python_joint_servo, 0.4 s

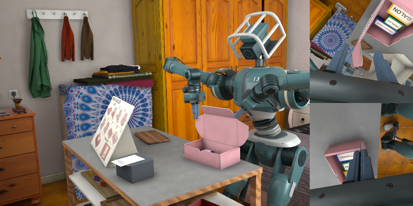R joints 123 47 -110 127 -68 76 160, 341 -141 175, 1 8 -100, -100 -7 -2, 2. L joints 131 66 -125 121 -29 58 138, 342 134 232, -15 -76 -63, 93 10 -34, 48. Torso joints 367. Base. Camera 1399 977 503, -58 -80 -16, -81 59 -5
right.servo_j([2.149, 0.814, -1.913, 2.216, -1.189, 1.335, 2.800])
right.gripper.move(0.002)
left.servo_j([2.287, 1.150, -2.186, 2.111, -0.506, 1.010, 2.413])
left.gripper.move(0.048)
torso.move(0.367)
base.move(0.000, 0.000, 0.000)

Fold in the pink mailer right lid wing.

right.servo_j([2.150, 0.815, -1.911, 2.215, -1.187, 1.336, 2.799])
right.gripper.move(0.000)
left.servo_j([2.544, 0.819, -2.264, 2.221, -0.884, 1.140, 2.686])
